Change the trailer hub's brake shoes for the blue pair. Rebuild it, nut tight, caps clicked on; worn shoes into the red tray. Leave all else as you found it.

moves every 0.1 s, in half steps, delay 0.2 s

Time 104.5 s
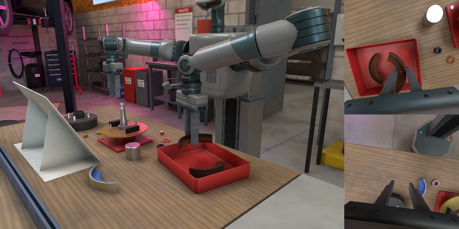C516 R427576606500600500564500423050e426514691 L517589474500600500454500589030e589498435

L500540503e481514497
L500564503e471528497
L499574502499500502500e473530495
L500566503e478530495
L503546503e484526497
L503522503
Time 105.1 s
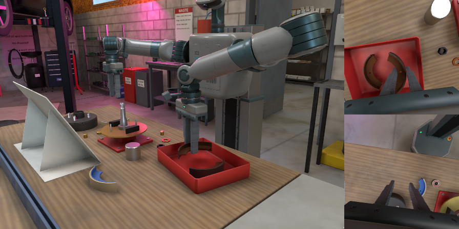C516 R428576606500600500564500423050e426514691 L517599474500600500454500589030e585502434

hold
hold
hold
R502500501500500500503 L502500501500500500517
hold
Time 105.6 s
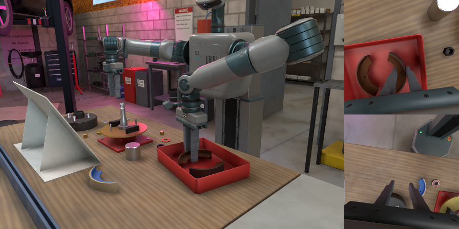C516 R428576606500600500564500423050e426514691 L517605474500600500454500589030e584505434

hold
hold
R504502493 L500488500
R505508481500504500500 L500470500
R510522459500508500500 L501448496
R514536436500516500500 L503430490
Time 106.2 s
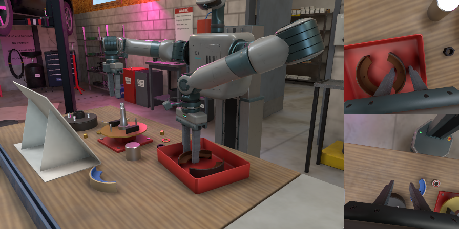C516 R428576606500600500564500423053e426514691 L517605475500600500454500589047e584505434

R519550414500524500500 L502426466
R521558400500530500500 L501428430e547474506
R522560396500532500500 L501436399e553482505
R520558397499530502500 L500438381e553486505
R519550412497526500500 L501438373
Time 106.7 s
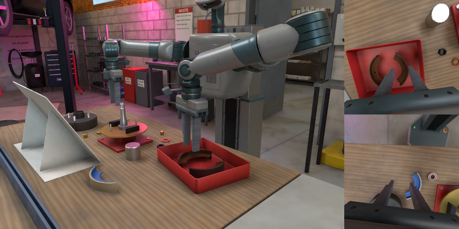C516 R430585592500600500553500415053e418516676 L516592469500600500454500589047e590500434

R515538435497518500500 L500438375
R510522459 L500446391
R505510481 L501458418
L501472449
L500484474
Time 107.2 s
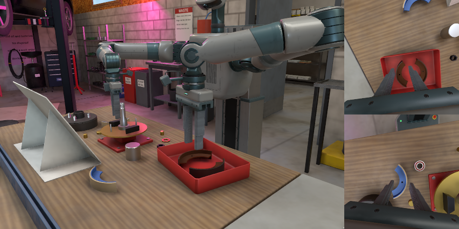C516 R434595575500600501538500407053e413520656 L516579443500600501454499589047e600498435

hold
hold
hold
hold
hold
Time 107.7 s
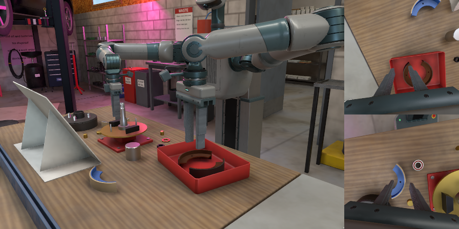C516 R434595574500600500538500407053e412520656 L516575436500600500454500589047e601498436

R500500503 L500498503
R499500504 L499498504
hold
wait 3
R502512501
R502526504
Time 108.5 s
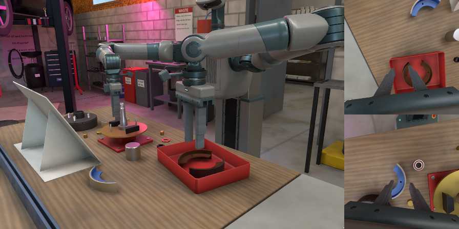C516 R434596574500600500538500407053e412520656 L516576436500600500454500589047e601498436

R502540504
R500544503
R500540503e499518494
R502530501e499510492
R502516501
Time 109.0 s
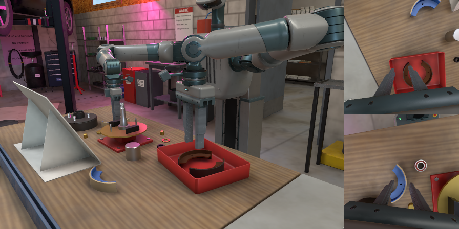C516 R434602574500600500538500407053e412524656 L516576436500600500454500589047e601498436

L502498501
hold
hold
hold
R502498501500500500460
R502498501500500500460
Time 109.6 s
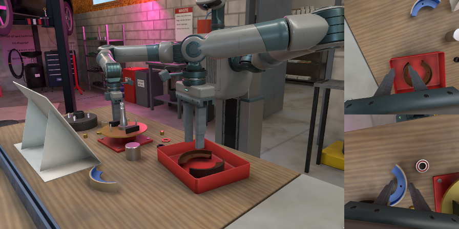C516 R434605574500600500538500407053e412525655 L516575436500600500454500589047e601498436

R502498501500500500465
hold
R502486501
R502462501
R502432491500506500500
R505408473500518500500
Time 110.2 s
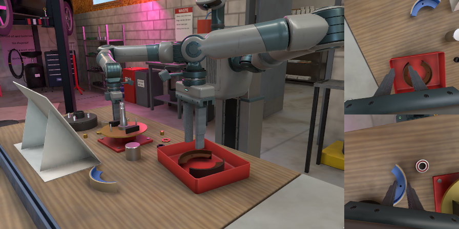C516 R434605574500600500538500407030e412525655 L516576436500600500454500589047e601498436

R504390451500532500500
R506382440502546501500e494436432
R507376433500556500500e498428428
R508376431500562500500e502426426
R508378431500566500500e507422425
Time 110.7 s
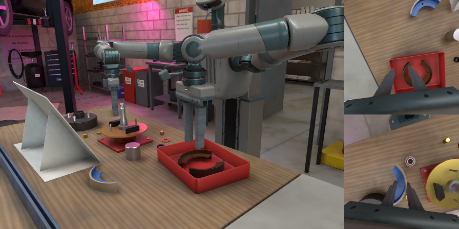C516 R434586567500600500522500402030e412515649 L516575436500600500454500589047e601498436

R509382432500568500500
R508398421499568502500
R508424405499568502500
R511450387499566502500
R511470374499564502500
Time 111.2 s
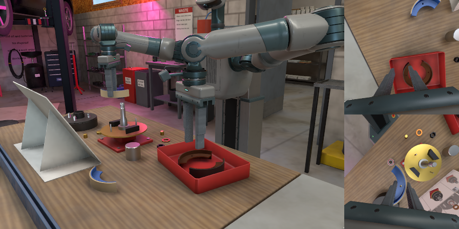C516 R436561552500600501473501404030e413499633 L516576436500600500454500589047e601497436

R512488370499560502500e529480374
R509506373499554502500e533490379
R507530394497542500500
R506554427497528500500
R502580463
